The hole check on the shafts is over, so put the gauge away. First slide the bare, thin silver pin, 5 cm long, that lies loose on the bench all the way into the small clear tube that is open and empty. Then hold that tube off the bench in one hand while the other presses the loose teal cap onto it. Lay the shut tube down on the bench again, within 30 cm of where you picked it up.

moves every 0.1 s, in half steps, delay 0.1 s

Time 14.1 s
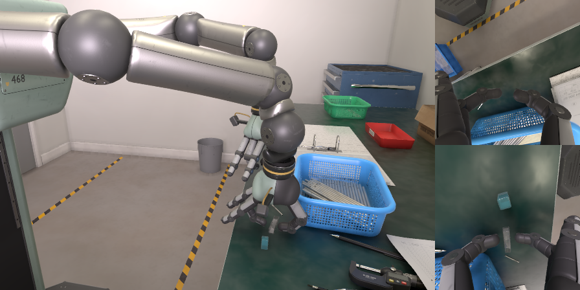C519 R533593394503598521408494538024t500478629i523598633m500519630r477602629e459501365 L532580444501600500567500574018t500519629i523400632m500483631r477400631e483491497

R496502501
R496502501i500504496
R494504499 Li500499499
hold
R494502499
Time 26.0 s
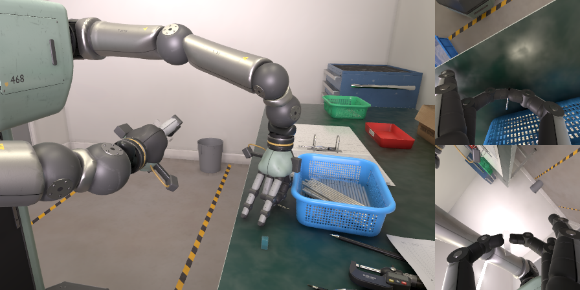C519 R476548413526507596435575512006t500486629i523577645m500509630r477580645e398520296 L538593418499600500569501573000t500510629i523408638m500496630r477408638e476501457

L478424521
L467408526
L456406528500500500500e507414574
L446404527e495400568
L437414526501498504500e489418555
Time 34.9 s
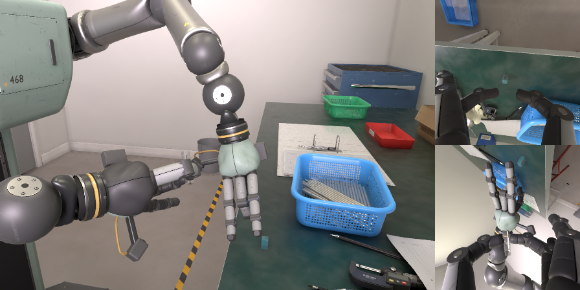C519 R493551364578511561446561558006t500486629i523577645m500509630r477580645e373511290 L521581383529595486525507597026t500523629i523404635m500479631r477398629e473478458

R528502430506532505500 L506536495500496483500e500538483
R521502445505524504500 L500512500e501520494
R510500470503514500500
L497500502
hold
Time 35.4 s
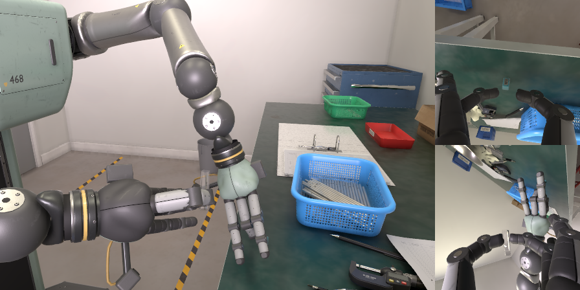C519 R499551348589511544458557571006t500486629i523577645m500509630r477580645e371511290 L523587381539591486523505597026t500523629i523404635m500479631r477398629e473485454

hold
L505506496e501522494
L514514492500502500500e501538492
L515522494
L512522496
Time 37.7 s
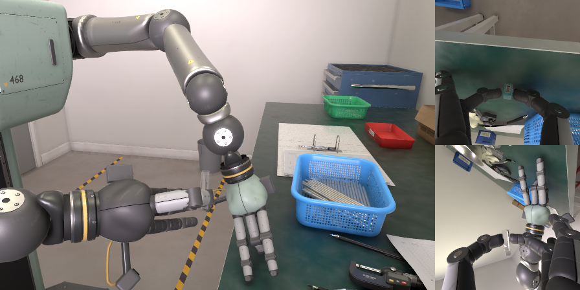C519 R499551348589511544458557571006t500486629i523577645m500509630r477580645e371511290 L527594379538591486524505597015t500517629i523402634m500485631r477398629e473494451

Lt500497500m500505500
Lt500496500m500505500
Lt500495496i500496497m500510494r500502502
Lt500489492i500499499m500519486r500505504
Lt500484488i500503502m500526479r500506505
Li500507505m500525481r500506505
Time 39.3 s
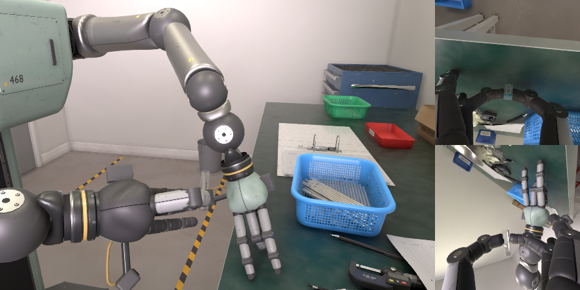C519 R499551348589511544458557571006t500486629i523577645m500509630r477580645e371511290 L527592379538591486524505597007t500514628i523414641m500489630r477419644e473493452

L486422495475482503500
L478418491472480506500
L471418484472480508500i500502501r500502500
L467424482472480508500
L465424479472480508500
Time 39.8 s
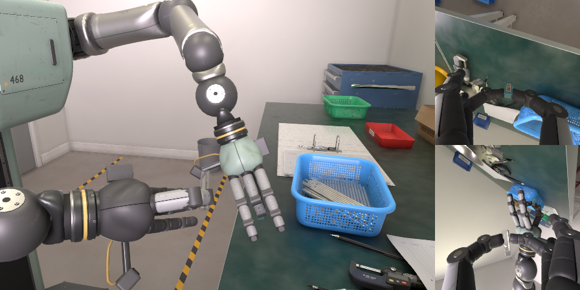C519 R499551349589511544458557571006t500486629i523577645m500509630r477580645e371511290 L523573377537589472508526596007t500514628i523421645m500489630r477421645e477484465

L462428478473482510500
L459428478472482513500
L458432476472482513500e502486523
L458434474472482513500e500486517
L456434470472482516500
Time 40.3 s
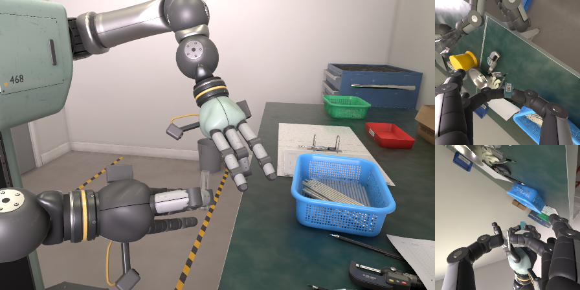C519 R499551348589511544458557571006t500486629i523577645m500509630r477580645e371511290 L512554370535583456487550586007t500514628i523421645m500489630r477423645e479479474

L456440470473484515500
L458448469475486513500
L463462470479488513500
L471478474485492511500
L481490481490494507500
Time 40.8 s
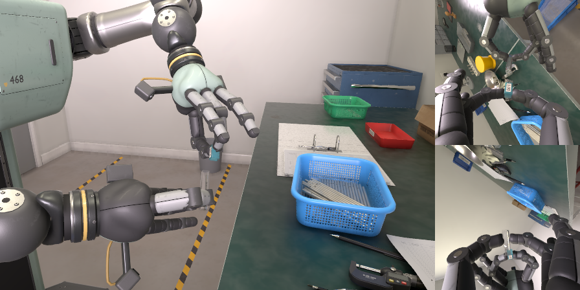C519 R499551348589511544458557571006t500486629i523577645m500509630r477580645e371511290 L501540360532575443468566568007t500514628i523421645m500489630r477423645e479479476

hold
L497498500497500500500
hold
hold
L500506503
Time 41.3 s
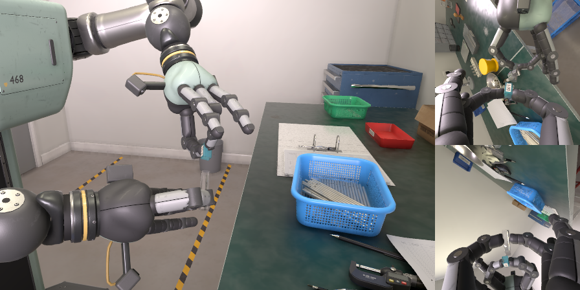C519 R499551348589511544458557571006t500486629i523577645m500509630r477580645e371511290 L499538357531573440464568564007t500514628i523421645m500489630r477423645e479480476

L500514503497502500500
L500518503496502501500
L500516503496500501500
L500512500e500504497
L499508498
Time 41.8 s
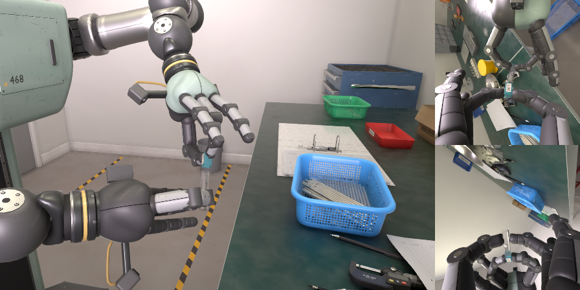C519 R499551348589511544458557571006t500486629i523577645m500509630r477580645e371511290 L499542357531572438465569563007t500514628i523421645m500489630r477423645e480484477

hold
L497500500
L496498501
L493498500
L493496500
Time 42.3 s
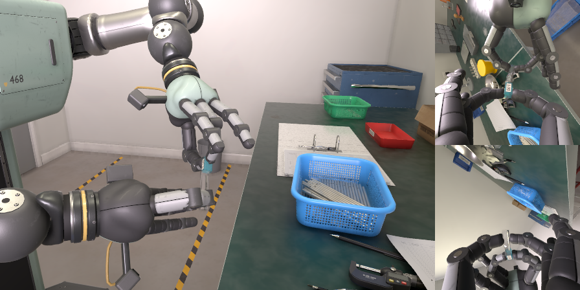C519 R499551348589511544458557571006t500486629i523577645m500509630r477580645e371511290 L499543357531572438465569563007t500514628i523421645m500489630r477423645e480483476

L493496500
L496496498500502497500
L498494497504502495500
L498494497511500495500
L498496497516496495500
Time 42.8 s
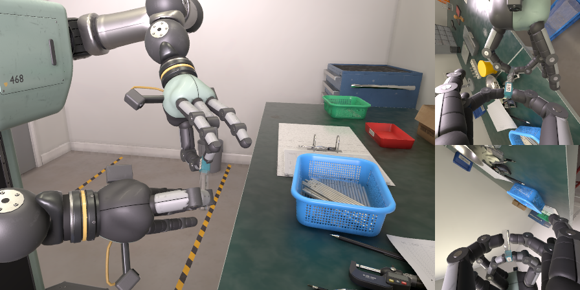C519 R499551348589511544458557571006t500486629i523577645m500509630r477580645e371511290 L498543356532572439466569564007t500514628i523421645m500489630r477423645e480482475

L499496498513492498500
L498500501508492501500
L501504502503496500500
L503508500500502497500
hold
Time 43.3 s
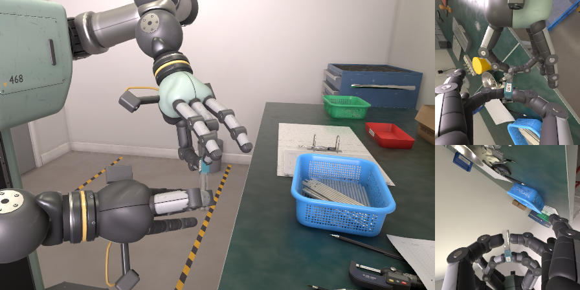C519 R499551348589511544458556571006t500486629i523577645m500509630r477580645e371511290 L498543355535577447464563569007t500514628i523421645m500489631r477423645e477479468

hold
Li500501500m500527478
hold
L500500503
R499494506 L500504500
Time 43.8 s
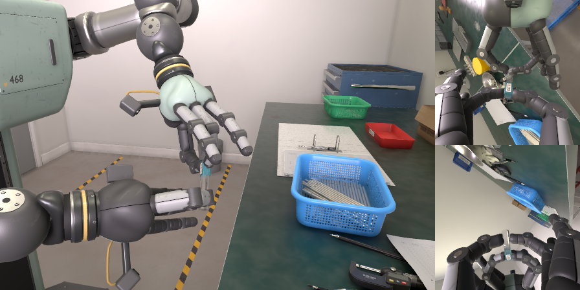C519 R499551348589511544458557571006t500486629i523577645m500509630r477580645e371511290 L499544355535577447466563569007t500514628i523422645m500489630r477423645e477480468

R499490508 L498506497
R499488508 L498506497
R499490508 L498506497
R499490508 L498506497
R497488510 L498508497
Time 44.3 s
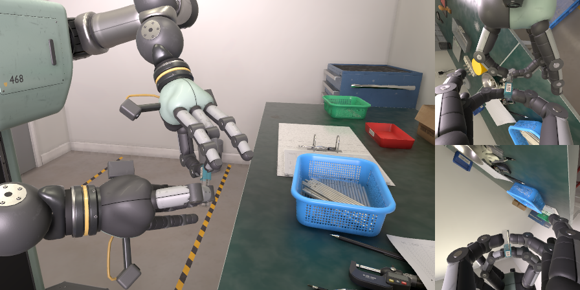C519 R499551349589512543458557571006t500486629i523577645m500509630r477580645e371511290 L499546354535577447466563569007t500514628i523422645m500489630r477423645e477480467

R497486512 L496510495
R499484513 L495510494
R501488512
L496504498
hold
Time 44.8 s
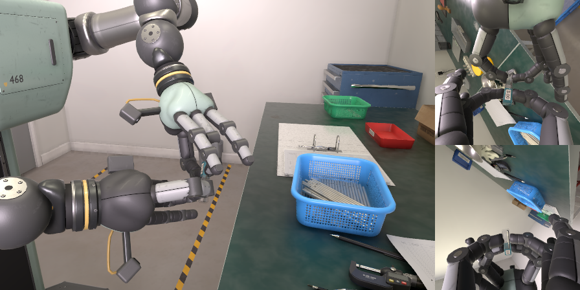C519 R499549350589511544458557571006t500486629i523577645m500509630r477580645e371510290 L499547353535577447466563569007t500514628i523422645m500490630r477423645e477481466

hold
R500496503 L497498502
R500498503 L496496505
L498494507
hold
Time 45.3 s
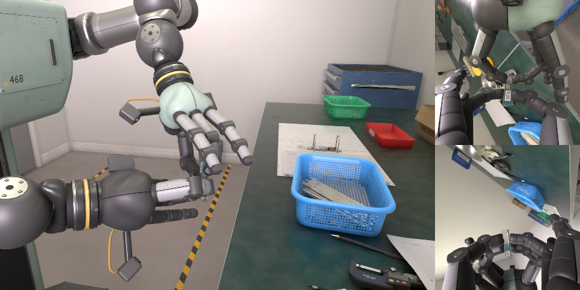C519 R499549351589511544458557571006t500486629i523577645m500509630r477580645e371510290 L499547353535577447466563570006t500514628i523422645m500490630r477423645e477481466

L498494504
hold
hold
L499494506
L498492507
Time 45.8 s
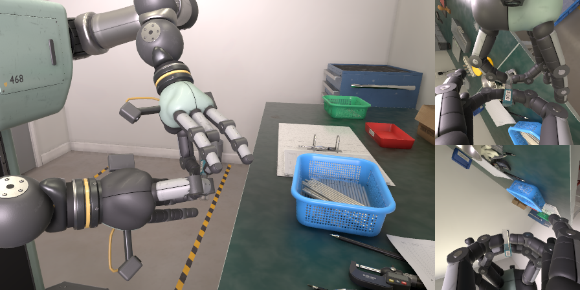C519 R499549351589511544458557571006t500486629i523577645m500509630r477580645e371510290 L499546354535577447466563570006t500514628i523422645m500490630r477423645e477481466

hold
hold
hold
hold
Ri500495501
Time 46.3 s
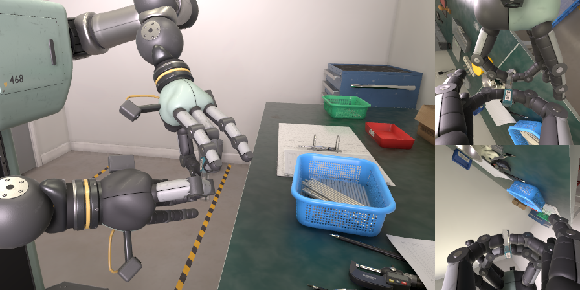C519 R499549351589511544458557571006t500486629i523577645m500509630r477580645e371510290 L499546354535577447466563570006t500514628i523422645m500490630r477423645e477481466

Ri500485505
Ri500481506
Ri500481505
Ri500481503
Ri500481502
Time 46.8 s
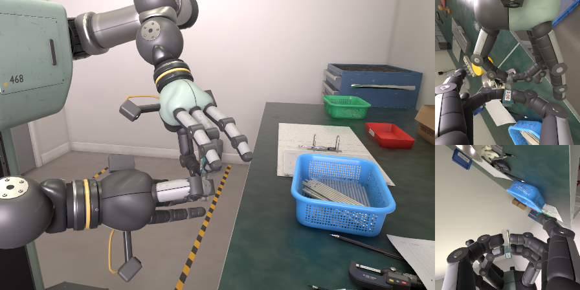C519 R499549351589511544458557571006t500486629i523557651m500509630r477580645e371510290 L499546354535577447466563570006t500514628i523422645m500490630r477423645e477481466

Ri500481501
Rt500516489i500481500m500473477
Ri500481499
Ri500481498
hold
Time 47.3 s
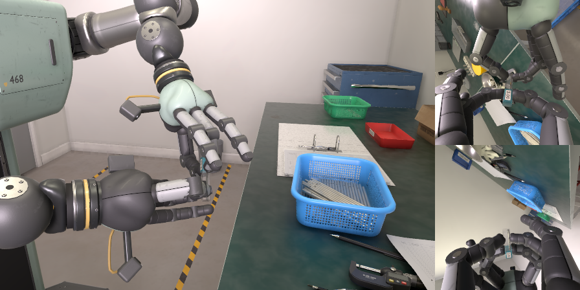C519 R499549350589511544458557571005t500488629i523529652m500510631r477580645e371510290 L499546354535577447466563570006t500514628i523422645m500490630r477423645e477481467

hold
Ri500488496
Ri500482494
Ri500483494
Ri500486493
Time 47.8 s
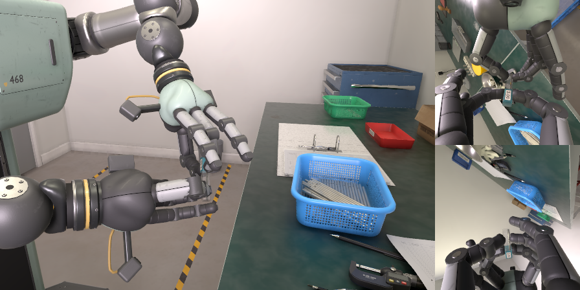C519 R499549351589511544458557571005t500488628i523509646m500510631r477580645e371510290 L499546354535577447466563570006t500514628i523422645m500490630r477423645e477481467

Ri500491494
Ri500493495
Ri500495495
hold
hold
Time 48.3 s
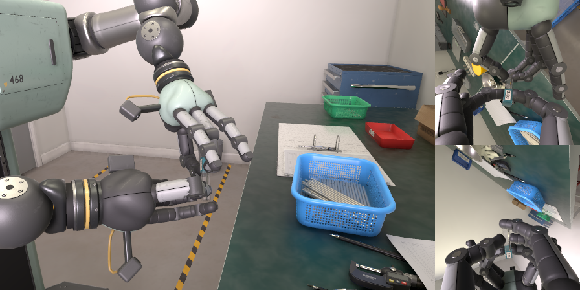C519 R499549351589511544458557571005t500488628i523495638m500510631r477580645e371510290 L499546354535577447466563570006t500514628i523422645m500490630r477423645e477481467

Lt500491496m500516491
Lt500499500m500501500
Lt500501500m500500501
Lm500500499
Lt500501499m500500499
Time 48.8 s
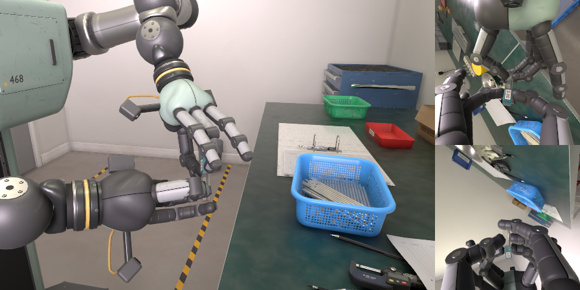C519 R499549351589511544458557571005t500488628i523494637m500510631r477580645e371510290 L499546354535577447466563569010t500516629i523422645m500488631r477423645e477481467

Lt500501499i500498499m500499499r500498499
Lt500505499i500495498m500495499r500495498
Lt500505500i500487493m500494499r500486493
Li500484491m500495500r500485492
Lt500501501i500485491r500487492
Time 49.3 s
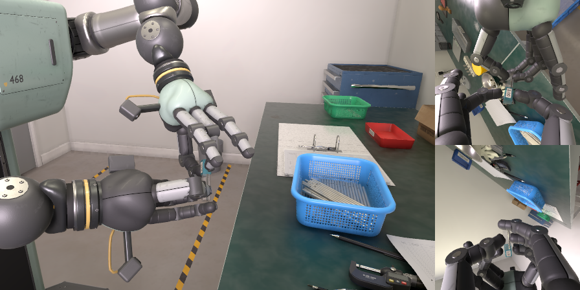C519 R499549351589511544458557571005t500488628i523494637m500510631r477580645e371510290 L499546354535577447466563569019t500520628i523414641m500484630r477414641e477481467

Lt500499501i500488491m500500501r500488491
Li500493494r500491493
Lr500493494
L499496506i500494494
L500490510500502503500
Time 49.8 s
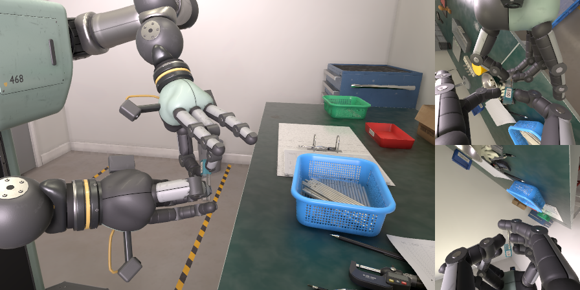C519 R499549351589511544458557571005t500488628i523494637m500510631r477580645e371510290 L499546354535577447466563569019t500520629i523403634m500483631r477399630e477481467

L499484513498506507500i500494494
L498482514497510512500i500496496
L499484516496514518500
L499486513494518522500e509510526
R498498501 L501488512495518524500e507508522
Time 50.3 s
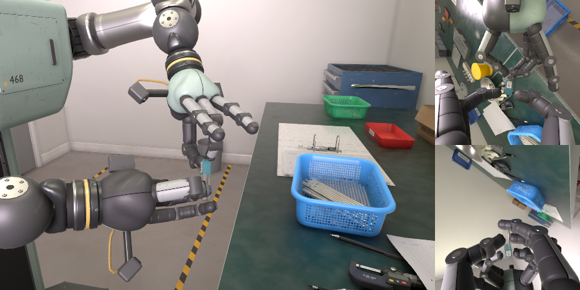C519 R499549351589511544458557571005t500488628i523494637m500510631r477580645e371510290 L499542357522579443465561571019t500519629i523402633m500483631r477398629e479481472

L501484512495518524500
L498484511495520524500i500496496
L497490510494516519500
hold
L498496504i500494494
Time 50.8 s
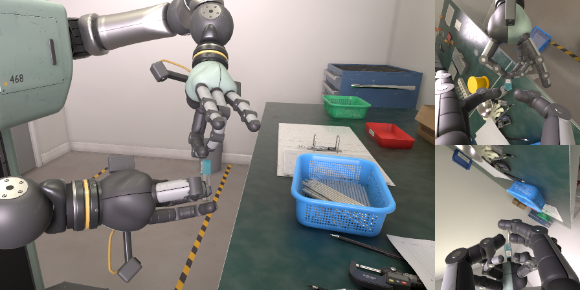C519 R499549350589511544458557571005t500488628i523494637m500510631r477580645e371510290 L498540359497578438465557574019t500519629i523402633m500483631r477398629e480484477

hold
hold
L498500501t500496500i500496496m500504500
L500502500t500495500m500505500
L499502498t500495500m500505500
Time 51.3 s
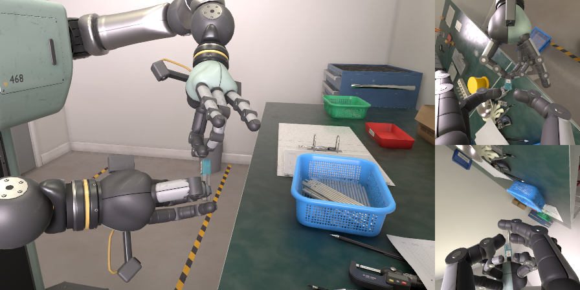C519 R499549350589511544458557571005t500488628i523494637m500510631r477580645e371510290 L498540359497578438465558574016t500518629i523401632m500484631r477398629e481484477

L497502500t500496500m500505500
L497502500t500496500m500505500
L497502500i500496496m500505500
R498496504 L499504498t500496500m500505500
R499494506 L499504498t500496500m500505500
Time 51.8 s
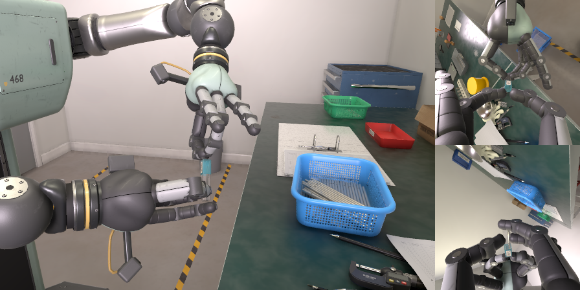C519 R499549351589511544458557571005t500488628i523494637m500510631r477580645e371510290 L498541358497578438464558574003t500513629i523402633m500492631r477398629e480484476

R499494506 L499504498t500495500
R498492507 L496504498t500495500
R499490508 L495504496t500500499m500501499
R498488511 L495506496t500494496i500497498m500512493r500502502
R499486513 L496508495t500488491i500501500m500522484r500504503
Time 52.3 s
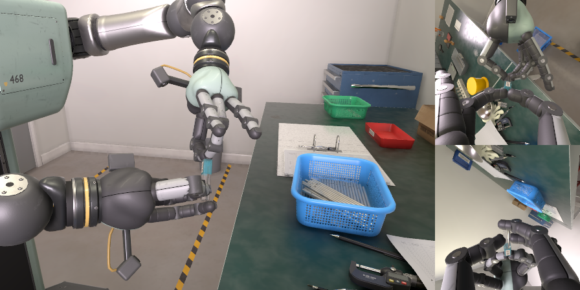C519 R499548351589512543458557571005t500488628i523494637m500510631r477580645e371510290 L498542357498578438464558574000t500509629i523402633m500494630r477398629e480485475

R501484514 L495510494t500484488i500504503m500527478r500506505
R500482517 L494510492i500506505m500526479r500506505
R500480517i500497496 L494512492i500507505r500506505
R500480517i500496495 L494514492t500485490i500507505r500507505
Ri500496495 Li500506504m500525481r500507504
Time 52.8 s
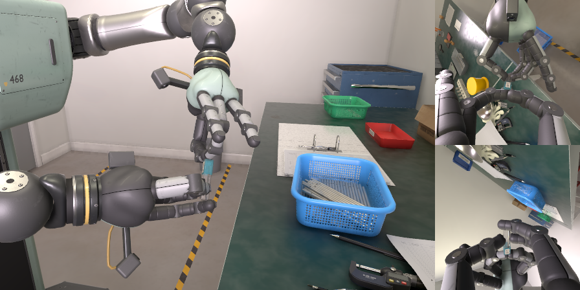C519 R499548351589512543458556571004t500488627i523494635m500510631r477580645e370510290 L499542356498578438464558573000t500508626i523408638m500496628r477405635e480485475

Ri500496494 Li500507504r500507504
Ri500496495m500480486 Lr500507504
Lr500506503
R501486514 L493506498t500488493i500501500m500521484r500502502
R500496507 L492498503t500500499i500492495m500506494r500493496
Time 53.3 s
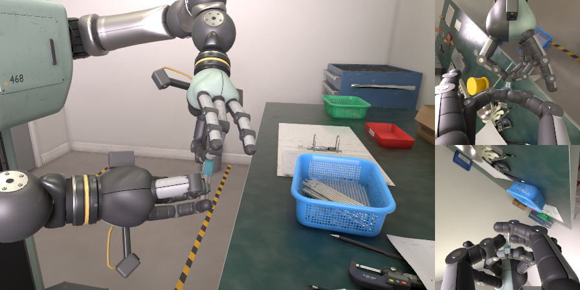C519 R499548351589512543458556571005t500489627i523489629m500511631r477580645e370510290 L499542356498578437464558573000t500508626i523416642m500496629r477416641e480486475

R500500503i500503505 L494488512t500514503i500487491m500486501r500484490
L497478520t500519503i500485489m500478502r500485489
R498500501i500503504 L499468536t500517503i500488491r500489491
L497464554
L495462571i500496497r500498498e502480560
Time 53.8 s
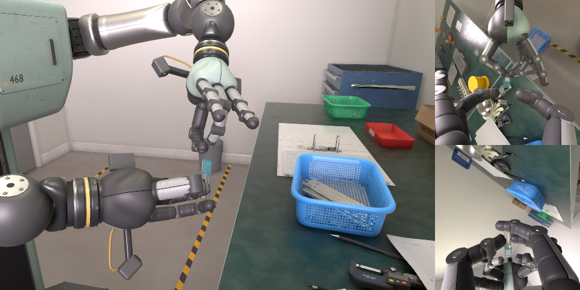C519 R499548351589511544458557571005t500489627i523491633m500511632r477580645e371510290 L498538362498578438465558574028t500523629i523399631m500478630r477401633e481484479

L494462584t500503500e500480577
L494466594r500498498e497486584
L493470595r500495496e494492584
L493472595e490496581
L493472595e485494581
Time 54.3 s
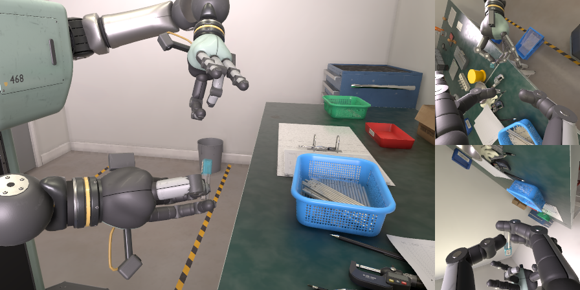C519 R499548351589511544458557571005t500489627i523492633m500511632r477580645e371510290 L497529385498578437464558573035t500528629i523397629m500475631r477402633e480480501

L493474592
L493472592r500498498
L491474593
L493476592
L493480585502500499500r500498498
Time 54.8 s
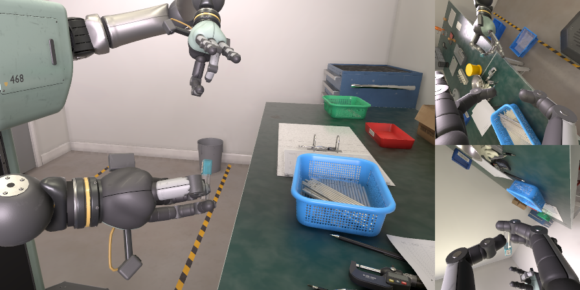C519 R499548351589511544458557571005t500489627i523492633m500511632r477580645e371510290 L495522410497578437464558573035t500528629i523397629m500475631r477399631e475479524

L494482569r500497497e470492554
L496488545
L497494520
hold
hold
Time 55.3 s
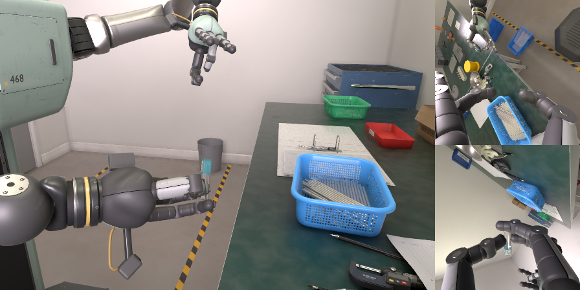C519 R499548351589511544458557571005t500489627i523492633m500511632r477580645e371510290 L495519423498578438464558574035t500528629i523397629m500475631r477399631e468479536

hold
hold
Ri500508506
Ri500515509
Ri500515508
Ri500516507
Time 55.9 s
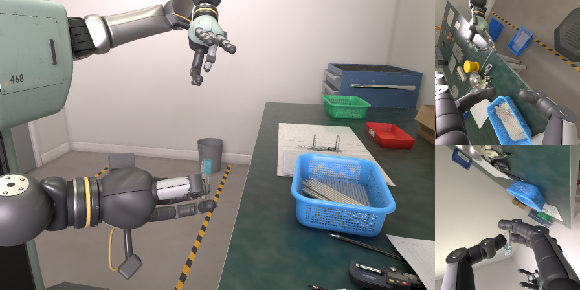C519 R499548351589511544458557571005t500489627i523498638m500511632r477580645e371510290 L495519422498578438464557574035t500528629i523397629m500475631r477399631e468479536

Ri500517506
Ri500517506
Ri500518504
Ri500518503
Ri500518502
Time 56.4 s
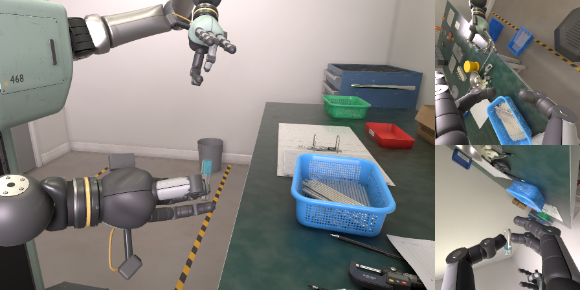C519 R499548351589511544458557571005t500489627i523522648m500511632r477580645e371510290 L495519422498578438464557574035t500528629i523397629m500475631r477399631e468479536

Ri500518501
Ri500519500
Ri500519499
R501500504500500503500
R509512518499498516500
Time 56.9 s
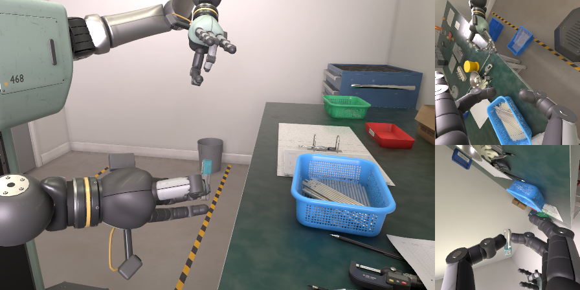C519 R499548351589511544458557571005t500489627i523550649m500511632r477580645e371510290 L495519422498578438464557574035t500528629i523397629m500475631r477399631e468479536

R518524534500496530500
R521532539498498538500e548498502
R524532539497498540500e557500503
R524532539497500540500
R521534539497500540500
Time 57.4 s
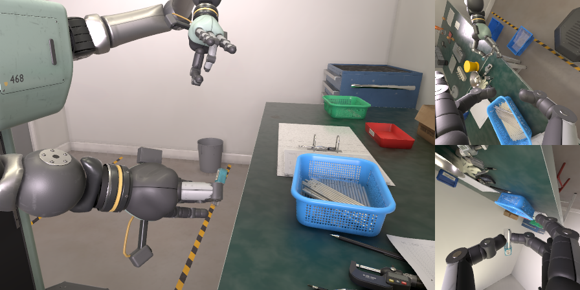C519 R504556359582534545444544570005t500489627i523557649m500511632r477580645e380511290 L495519422498578438464557574035t500528629i523397629m500475631r477399631e468478536

R523532538496502538500
R523532538496502538500
R521534539496502538500
R523534538494504539500
R523534538493506538500
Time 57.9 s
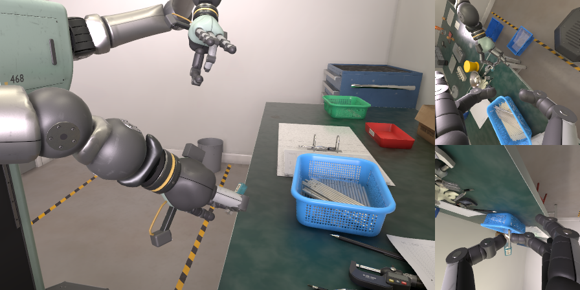C519 R510566369566562543432523570005t500489627i523557649m500511632r477580645e401512295 L495519422498578438464557574035t500528629i523397629m500475631r477399631e468478536

R523534538493506538500
R523538538491506539500e601486560
R523538538491506539500
R522538536490506537500
R520538535489508535500
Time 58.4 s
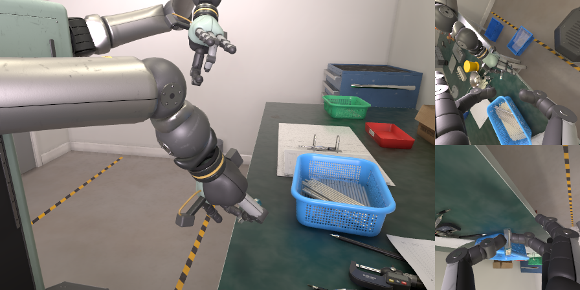C519 R517577379542584536431503572005t500489627i523557649m500511632r477580645e427510309 L495519422498578438464557574035t500528629i523397629m500475631r477399631e468479536

R520540535489508535500
R519540533488508534500
R516536525490508530500
R510532517491508524500e548490589
R505516506494504512500e529488553
